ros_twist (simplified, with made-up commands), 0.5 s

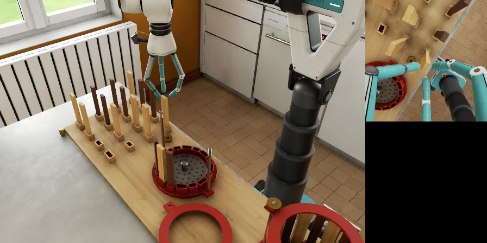R 419 -254 1066, -1 0 -100, -100 -2 1, 27, tips 0 -20 199, 17 10 199, -17 10 200. Base. Camera 906 454 1635, -48 -62 -62, -78 63 -2

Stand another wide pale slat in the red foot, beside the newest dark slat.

twist: {linear: {x: -0.001, y: -0.001, z: -0.034}, angular: {x: 0.00, y: 0.00, z: 0.00}}
gripper: {position: 0.017}
thumb: {thumb_x: 0.000, thumb_y: 0.010, thumb_z: -0.001}
index: {index_x: -0.008, index_y: -0.004, index_z: 0.000}
middle: {middle_x: 0.007, middle_y: -0.006, middle_z: 0.000}
cmd_vel: {linear: {x: 0.000, y: 0.000}, angular: {z: 0.000}}
